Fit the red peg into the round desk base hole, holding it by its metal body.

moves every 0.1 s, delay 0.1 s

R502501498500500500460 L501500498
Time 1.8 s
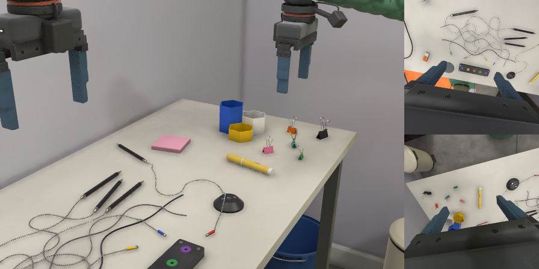C523 R548570486500600501449501414110e667540492 L450554398499600500550501586110e432516266

R497500495499503499460
R493502490498508496460e497512504
R489505484496512494460e491511506 L500501498
R487508480495515494469e489507505
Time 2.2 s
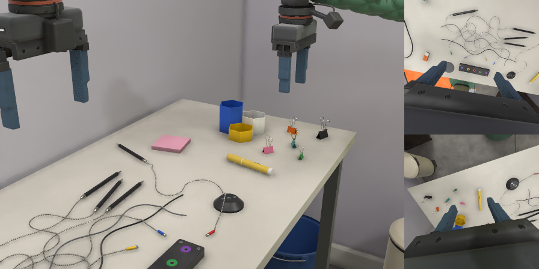C523 R547571483504600498443501418060e665540492 L450553397499600500550501586110e432516266

R485508477494516494500e488505505 L500501499
R485508476493517494500e488502504
R484509476493517494500
R485509477493517494500
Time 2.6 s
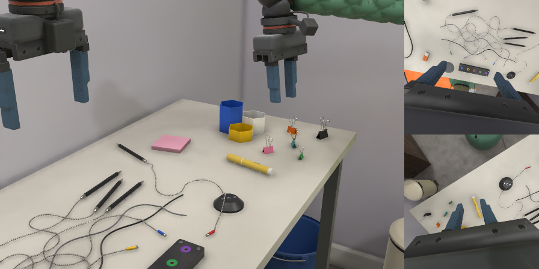C523 R541575474512599487424500435039e656535494 L450554398499600500550501586110e432516266

R485509477492517495500
R485510477492517496500 L500500499
R484510478492517496500
R484510478491517497500
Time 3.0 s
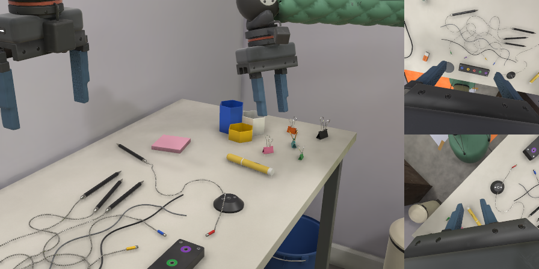C523 R535579465514595473410501456039e649532495 L450554398499600500550501586110e432516266

R485510478491517498500e502520504
R485511478491517498500e504524505
R485512478490517498500e506524505
R485512479490517499500e507519503
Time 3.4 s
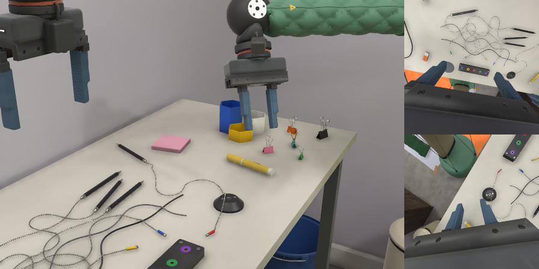C523 R528584456509590458402501480039e644533496 L450554398499600500550501586110e432516266

R486512480491516500500
R486512479491516500500
R486513479491517501500
R486513480491517502500
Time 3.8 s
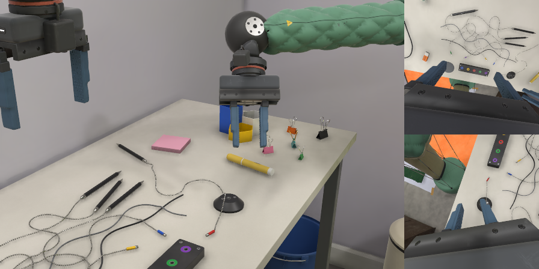C523 R522589448498583445400501504039e644536497 L450554398499600500550501586110e432516266

R486514481491517502500e519533503
R486514481491517502500
R487515482491517503500
R487515482491517504500
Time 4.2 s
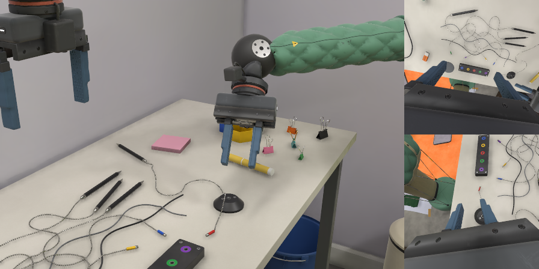C523 R516595440481575436404501529039e646543498 L450554398499600500550501586110e432516266

R488517482492517505500
R488518482492517505500
R489518483492517505500
R489519484493517505500
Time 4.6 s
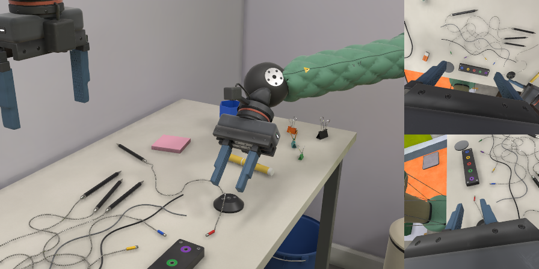C523 R510604432458563435416500555039e651551498 L450554398499600500550501586110e432516266

R491518486494515505500
R493516489496512505500
R495512492498508503500
R497507493499503501500
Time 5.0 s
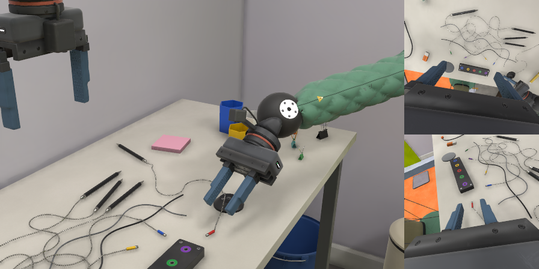C523 R507610429443556439427500568039e653554498 L450554398499600500550501586110e432516266

R499504495
hold
hold
hold
hold
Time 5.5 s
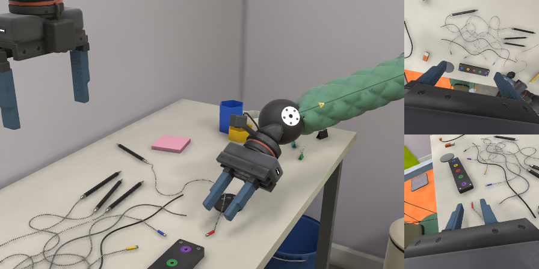C523 R507611428442555440428500569039e652554498 L450554398499600500550501586110e432516266

hold
R499501496
R499501495
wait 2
R498505494501501500474
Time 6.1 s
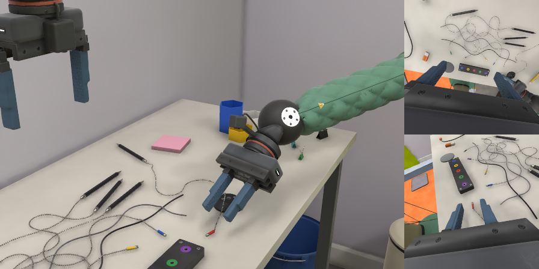C523 R507611427442555440428500569039e652554499 L450554398499600500550501586110e432516266

R497510491
R496511491500501499500
R497510493500502499500
R498505496
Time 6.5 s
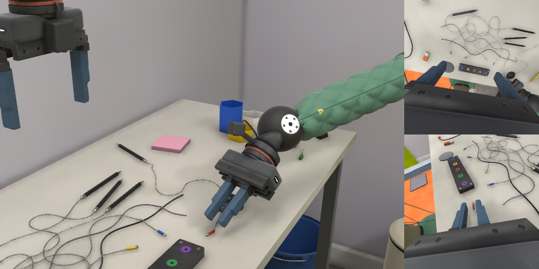C523 R506614425442555440428500570013e649553499 L450554398499600500550501586110e432516266

hold
hold
hold
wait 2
R499502496
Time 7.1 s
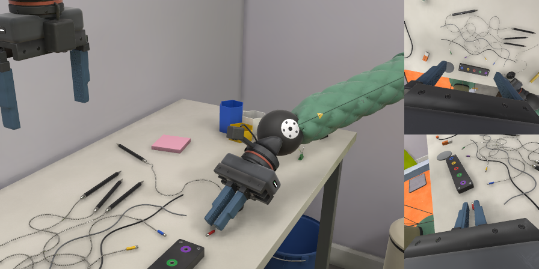C523 R506615425441555441429500571013e648553499 L450554398499600500550501586110e432516266

R499503496500501500500
R499503496
R499503496501501500500
R498503496
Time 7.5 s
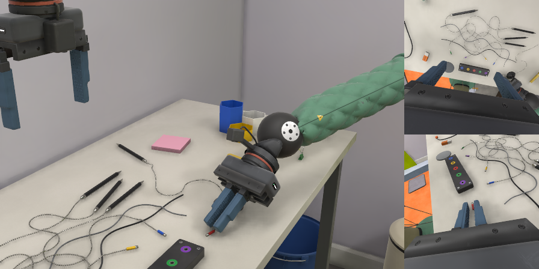C523 R505616425440555441430500571013e648553499 L450554398499600500550501586110e432516266

R498503496
R499504496
R499504495
R498503495e513518499
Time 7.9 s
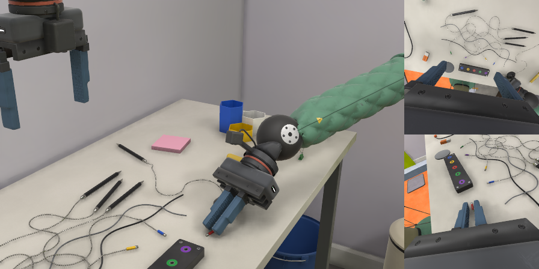C523 R505618424440555442430500572013e647553500 L450554398499600500550501586110e432516266

R498503495e514521499
R500500497e517515498 L501500498
hold
R500500497
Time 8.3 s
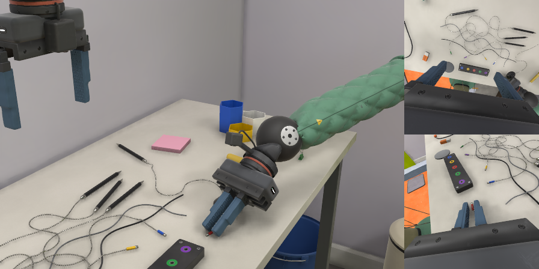C523 R504618424440555442430500572013e647554500 L451553398499600500550501586110e432516266

L500501499
hold
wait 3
R500500498 L500500498
hold
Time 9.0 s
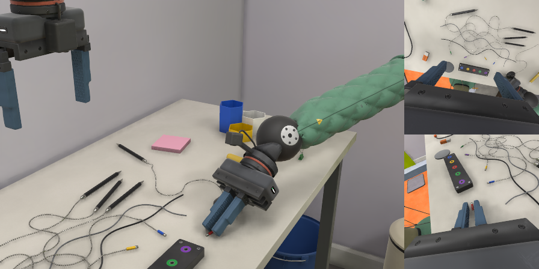C523 R505618424440555442430500572013e647554500 L451554398499600500550501586110e432516266

R501502497
R500503497
R500503497
R500500497 L501501498
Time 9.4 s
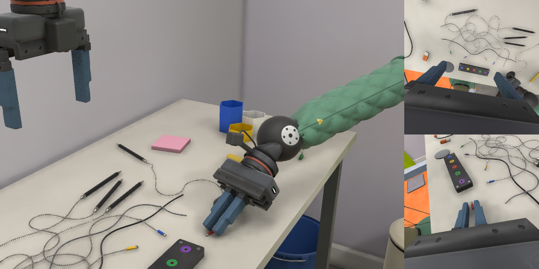C523 R505618424440555442430500572013e647554500 L451553398499600500550501586110e432516266

hold
hold
hold
hold
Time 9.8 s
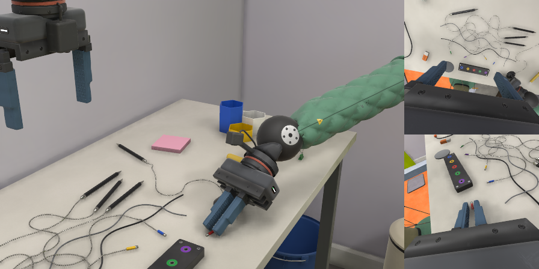C523 R505618424440555442430500572013e647554500 L451554398499600500550501586110e432516266

L500500498
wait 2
R499501497500500499487
hold
R500501496
hold
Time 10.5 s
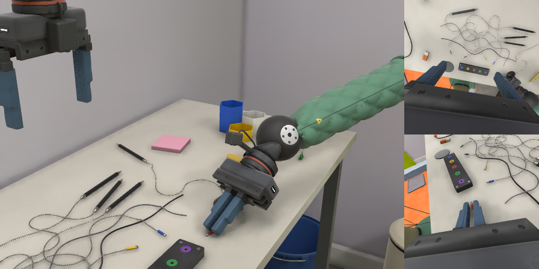C523 R505618425440555442430500572004e647554500 L451553398499600500550501586110e432516266

R500501496503500497500
R499502496508500492500e503506500
R498502496510500490500e500505501
R499501497e505507499
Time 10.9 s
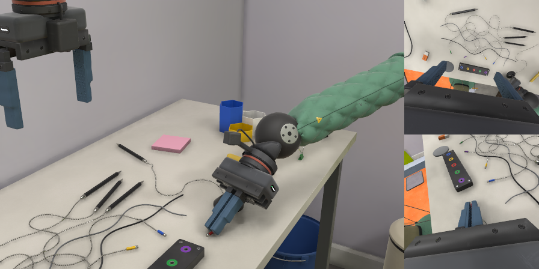C523 R505618424443561445430500572003e645552500 L451553398499600500550501586110e432516266

Re512510498
R500501498501500500500
hold
hold
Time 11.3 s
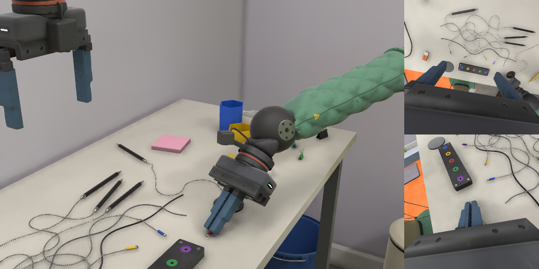C523 R505618424446566448430500572003e642551500 L451553398499600500550501586110e432516266

R500493498504500495500
R500485499508500491500
R501476502511500489500
R502471505513500488500
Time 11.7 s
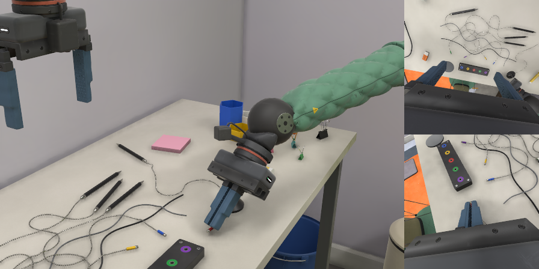C523 R505615425451572452430500572003e640547500 L451554398499600500550501586110e432516266

R504470509513500487500
R504471512513499486500e501484497
R505472516513499486500e502484496
R505475518513500487500e503487496
